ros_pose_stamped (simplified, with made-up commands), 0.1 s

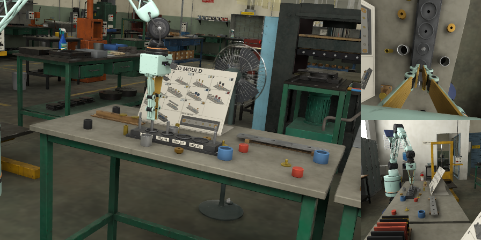R 420 -595 101, 0 0 -100, -100 0 0, 10. Base. Camera -1049 -1403 481, 88 41 -23, 44 -90 8
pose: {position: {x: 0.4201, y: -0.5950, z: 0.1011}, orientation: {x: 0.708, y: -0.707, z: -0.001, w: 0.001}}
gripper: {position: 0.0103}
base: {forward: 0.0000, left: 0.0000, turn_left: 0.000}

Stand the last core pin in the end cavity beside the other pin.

pose: {position: {x: 0.4199, y: -0.5945, z: 0.0966}, orientation: {x: 0.708, y: -0.707, z: 0.000, w: 0.000}}
gripper: {position: 0.0000}
